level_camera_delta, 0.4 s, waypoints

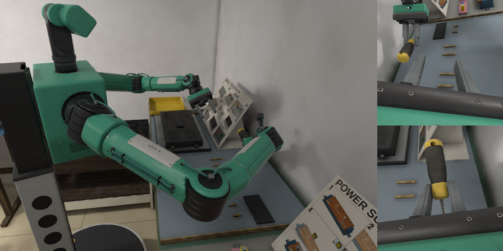R 269 531 907, -9 56 82, 97 -15 21, 26. L 101 446 1027, 37 42 -83, -90 39 -20, 49. Base. Camera 684, 1 45 89, 100 -3 0

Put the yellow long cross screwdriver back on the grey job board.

R575566487479506512474 L500500500501500500500 B500500500
